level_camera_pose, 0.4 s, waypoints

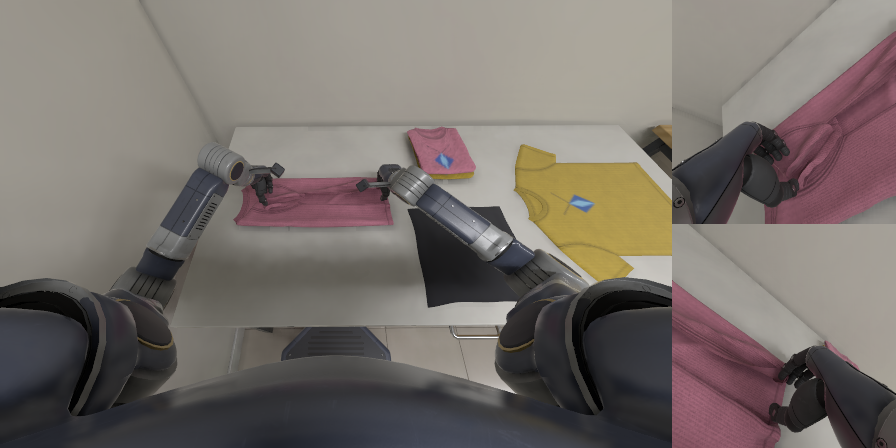R 147 568 449, 0 99 13, -2 -13 99, 36, tips 15 21 124, 21 72 125, 4 72 125, -12 73 121, -27 74 109. L -214 556 419, 0 99 -13, -2 -13 -99, 35, tips 15 -22 124, 21 -72 125, 4 -72 125, -13 -72 122, -28 -74 109. Base. Head 0 60. Camera 1407, 0 87 50, 100 0 0
R537642362500599513498487599036t500500500i500500500m500500500r500500500l500500500 L447639355500599487498487401035t500500500i500500500m500500500r500500500l500500500 B500500500 E500500

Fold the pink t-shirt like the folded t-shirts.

R537632360499600506482493598036 L448630355499600493483493402036r500500499 E500499
